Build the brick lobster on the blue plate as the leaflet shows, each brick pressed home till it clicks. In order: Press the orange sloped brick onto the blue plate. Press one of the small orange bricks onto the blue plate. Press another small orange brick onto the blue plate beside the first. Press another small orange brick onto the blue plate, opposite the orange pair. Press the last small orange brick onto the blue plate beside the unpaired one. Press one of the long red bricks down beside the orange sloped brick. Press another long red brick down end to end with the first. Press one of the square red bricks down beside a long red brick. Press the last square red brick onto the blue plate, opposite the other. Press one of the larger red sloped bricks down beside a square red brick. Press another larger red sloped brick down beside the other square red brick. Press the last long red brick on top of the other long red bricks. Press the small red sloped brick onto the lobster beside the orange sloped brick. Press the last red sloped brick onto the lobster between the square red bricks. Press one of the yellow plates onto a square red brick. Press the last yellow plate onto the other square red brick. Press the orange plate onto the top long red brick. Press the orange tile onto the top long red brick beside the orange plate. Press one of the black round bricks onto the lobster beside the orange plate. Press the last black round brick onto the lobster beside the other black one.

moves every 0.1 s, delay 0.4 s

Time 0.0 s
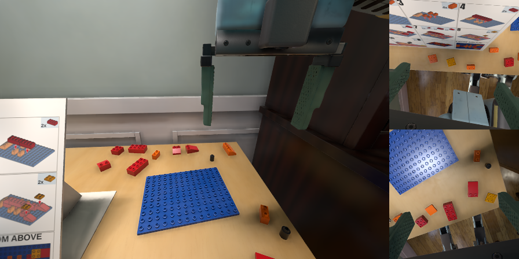C525 R517519297500600500600500490110e579499269 L418499279501600500600499491110e386477217 E506525

hold
R500499500 L500499500
R500495499e500496499 L500495499e495499503
R500490499e499491498 L500491499e491496506
R500487499e499486497 L500487499e492492505
R500484499e499483496 L500484499e494487504
R500480499e498480495 L500480499501500500500e495483503
R500476500501500500500e497478495 L500477499e496481502
R499474500e496477495 L500474499e498479503
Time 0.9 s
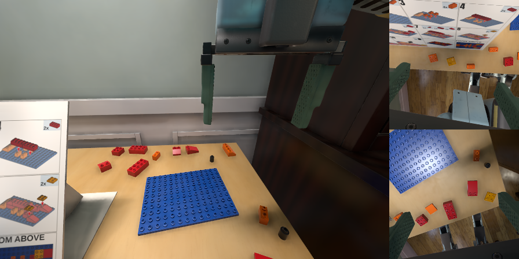C525 R517519297500600500600500490110e579499269 L418499279501600500600499491110e385478219 E506525

R499476500e496477495 L500476500e499478503
R500479500e498479495 L500480501e499479501
R500481500e499480496 L500481500e499480500
R500481500e498480496 L500480500e499480500
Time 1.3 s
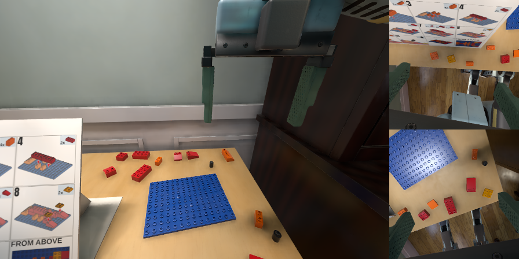C525 R517519300500600500600500490110e579500270 L419500282501600501600499491110e383480224 E506525

R500480500e498479496 L500480500e499480500
R500479501e498479496 L500480500e500480501
R500478501e497479496 L500478501e500480501
R500480500e498479496 L500480501e500480500
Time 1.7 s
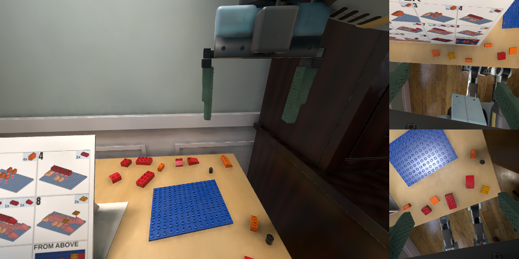C525 R518520304500600500600500490110e578501272 L419500285501600501600499491110e383482228 E506525

R500479500e498479496 L500480500e501480500
R500480500e498480496 L500480500e501481500
R500481500e498480496 L500481500e500481500
R500480500e498479496 L500479500e501480500
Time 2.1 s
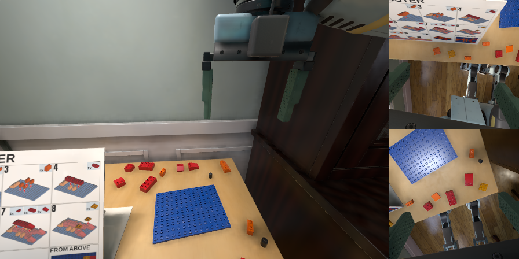C525 R518520307500600500600500490110e577502273 L419501288501600501600499491110e383483231 E506525

R500480500e498480496 L500479500e501481500
R500481500e498481497 L500481500e501482500
R500481501e498481497 L500482501e500482500
R500480501e498480497 L500480501e501481500
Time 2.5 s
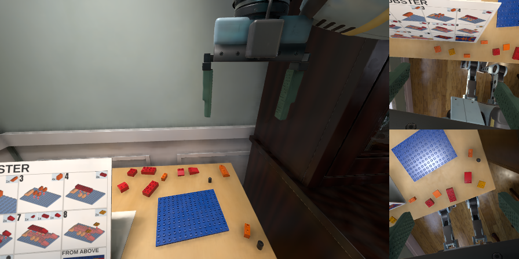C525 R518521309500600500600500490110e576502274 L420501291501600501600499491110e384483234 E506525

R500480500e498480497 L500480500e501481500
R500479499e498480497 L500480500e501481500
R500479500e498480497 L500480500e501481500
R500479500e498479496 L500479500e501480499
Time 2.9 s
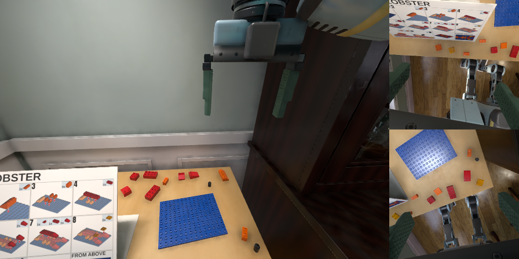C525 R518521312501600500600500490110e575502275 L420501293501600501600499491110e384484236 E506525

R500481500e499480497 L500480500e501480499
R500480500e498479497 L500480500e500480499
R500479500e498479496 L500479500e500479499
R500479500e498479496 L500479500e500479499
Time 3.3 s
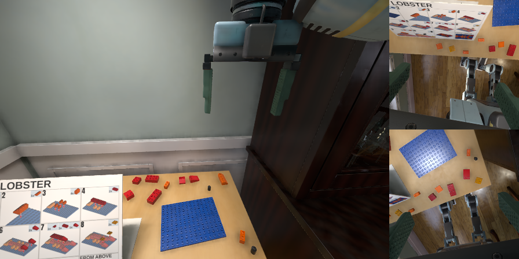C525 R519520314500600501600500490110e574502276 L420501296501600501600499491110e385484239 E506525

R500479500e498479496 L500479500e501478498
R500480500e497479496 L500480500e500478498
R500482500e498480496 L500483500e499479498
R500487501e500483497 L500487501e498480498
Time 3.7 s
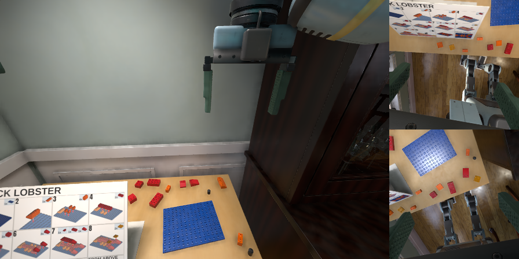C525 R519521317500600500600500490110e574502277 L420502299501600501600499491110e385485241 E506525

R500491502e500487498 L500491502e498484499
R500496502499500500500e499493499 L500495502499500500500e499492501
L500499502
R500500500
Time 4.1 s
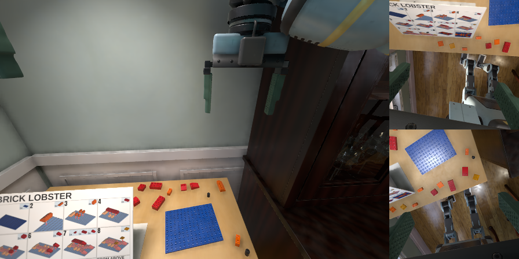C525 R519523321501600500600499490110e573504280 L421504303501600501600499491110e386486245 E506525

hold
L501498498
hold
hold
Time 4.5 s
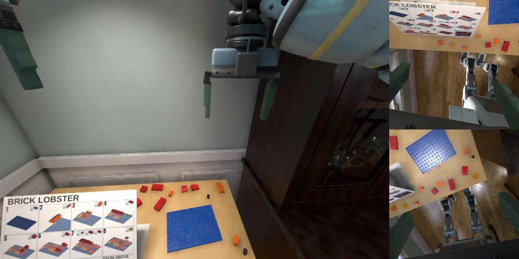C525 R520527325501600499600499490110e573506282 L421507307501600500600499491110e386487249 E506525

B502503505
B505509514
B508517524
B511523532
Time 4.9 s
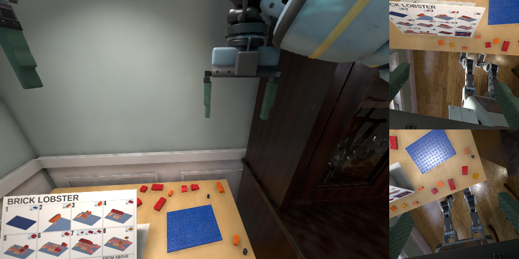C525 R520527325501600499600499490110e573506282 L421507307501600500600499491110e386487248 E506525

B513528540
B514531545
B516534549
B516535551
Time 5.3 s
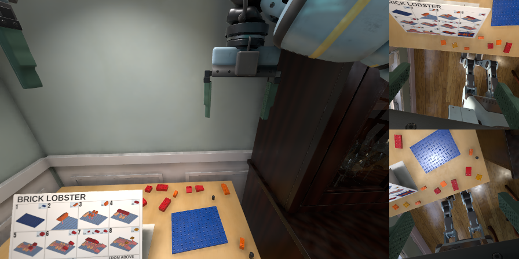C525 R520527325500600500600500490110e570506284 L421507307500600500600500491110e383487248 E506525

B516534550
B515532547
B514530543
R502499499 B512526537
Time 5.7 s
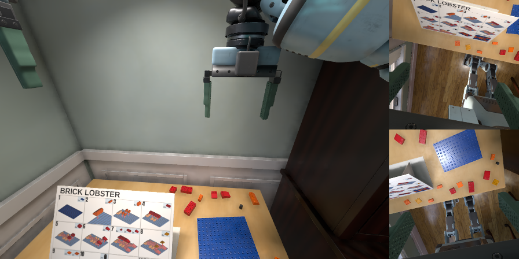C525 R520527325500600499600499490110e573506282 L421507307501600500600499491110e386487248 E506525

B509519529
B506513520
B503507510
hold
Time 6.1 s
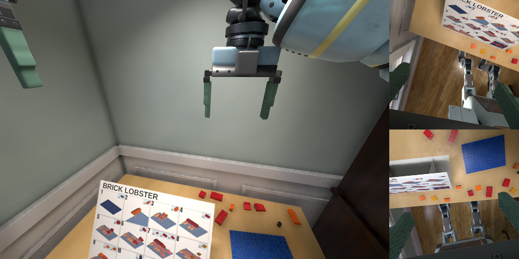C525 R520527325501600499600499490110e573506282 L421507307501600500600499491110e386487248 E506525

hold
hold
hold
hold
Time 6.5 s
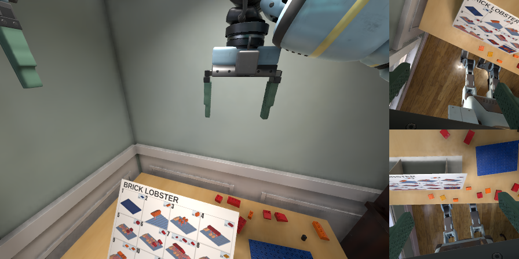C525 R520527325501600499600499490110e574506282 L421507307501600500600499491110e386487248 E506525

E497502
E479514
E449536
E416559
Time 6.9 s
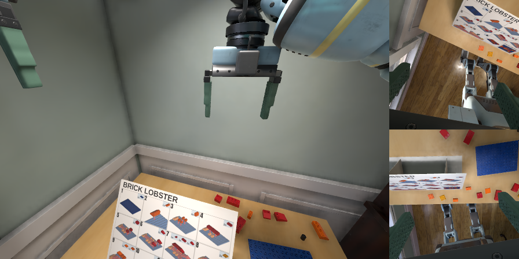C525 R520526325501600500600499490110e573506282 L421507307501600500600499491110e386487248 E506525

E391577
E383583
E392576
E418557
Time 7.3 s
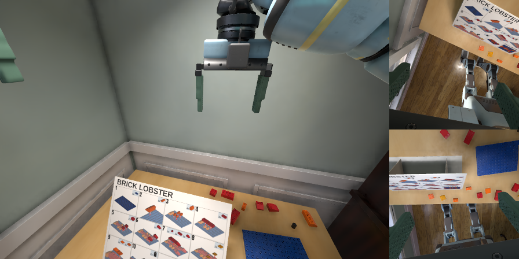C528 R512525327501600500600499498110e569505288 L415506301501600500600499498110e385486240 E501528

hold
hold
hold
hold
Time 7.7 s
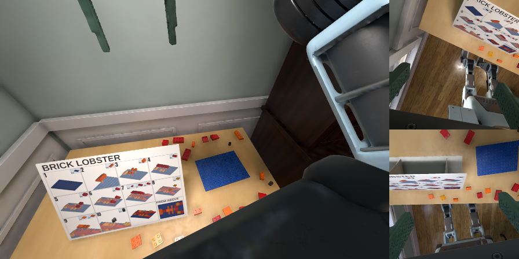C547 R467519326501600500590499544110e535499317 L392499259500600501590499544110e393480191 E474548

hold
hold
hold
R504510503500501500476e508501505
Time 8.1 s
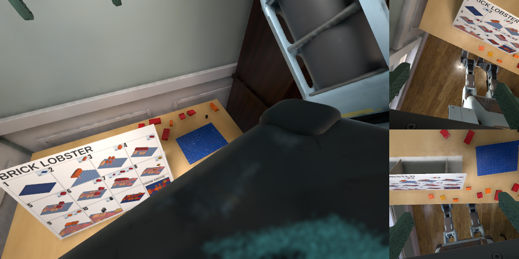C553 R452517321501600500582499558110e520497324 L389498243500600501581499558110e401478176 E465554

R508522508500502500500e518501510
R515538514500505500500e529504516
R520549518500510500500e534512521
R522557520500515500500e533520523
R522559520500518500500e531524522
R522558520500519501500e529526520
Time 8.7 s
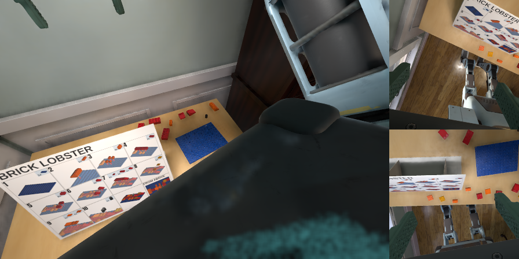C553 R454524323501600500583499556087e528498328 L389497243500600501581499558110e401478175 E465554

R522558520500520501500e527526517
R523558520500520500500e525528515
R523559520499520500500
R522558521500520500500
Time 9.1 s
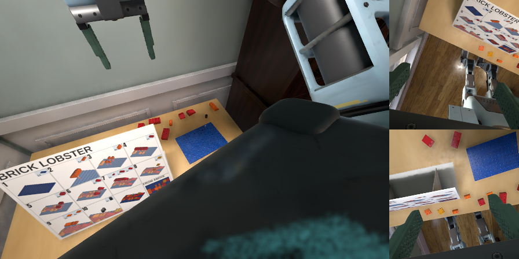C553 R464549332501600500593499536086e541507337 L389497243500600501581499558110e401478175 E465554

R522559521500520500500
R522558520500519500500
R522558520500519500500e519524504
R522558520500520501500
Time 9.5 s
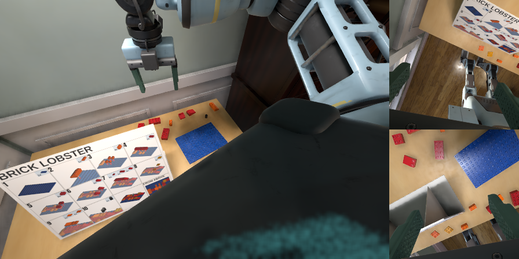C553 R473571339501600500599500510086e549517342 L389497243500600501581499558110e401478175 E465554

R523558521500520501500
R524557523500520500500
R525552527501520500500
R528545534500519500500
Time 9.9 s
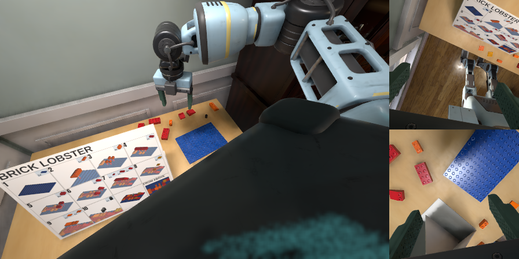C553 R482597348501600499598499481086e558529345 L389498243500600501581499558110e401478175 E465554

R532537542500520500500e512515499
R535526548501520500500e510510499
R535518551501519500500
R536514554500519501500
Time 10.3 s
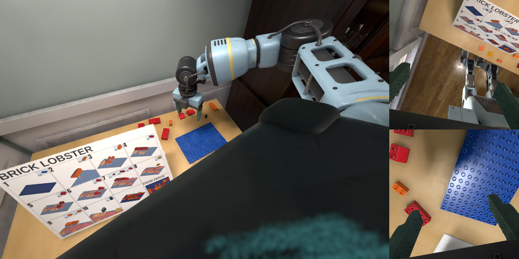C553 R493622358500600500588500452086e564541346 L389498243500600501581499558110e401478175 E465554

R535515552500518501500
R534513552500515500500
R532513548500511500500
R523514535501507500500
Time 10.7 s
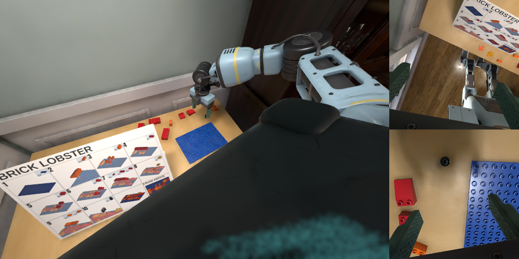C553 R508634378501600500569500428086e569546345 L389497243500600501581499558110e401478175 E465554

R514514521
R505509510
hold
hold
